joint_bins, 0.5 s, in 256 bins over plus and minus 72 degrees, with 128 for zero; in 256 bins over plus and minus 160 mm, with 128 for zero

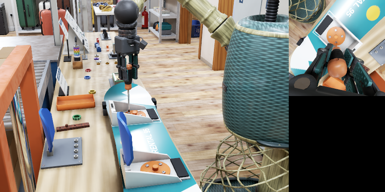R joints 132 17 66 107 128 72 129, 604 98 217, 0 0 -100, 81 59 0, 30. Torso joints 454. Base. Camera 570 1203 600, -2 -92 -39, -100 2 0

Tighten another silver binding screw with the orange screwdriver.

138 123 116 128 139 119 186 49 128 128 128 128
